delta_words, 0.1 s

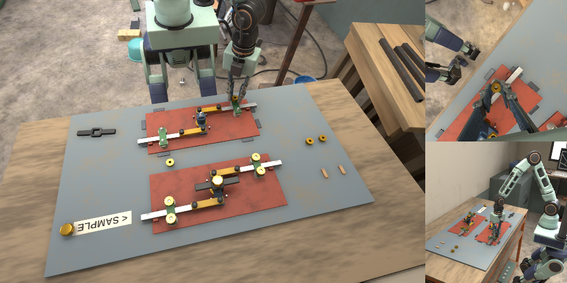R 94 547 527, 0 100 1, 92 0 -39, 23. Base. Camera 615, 2 85 52, 100 -2 0

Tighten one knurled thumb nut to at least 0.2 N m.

R near 1 cw 30 close 10 B500500500
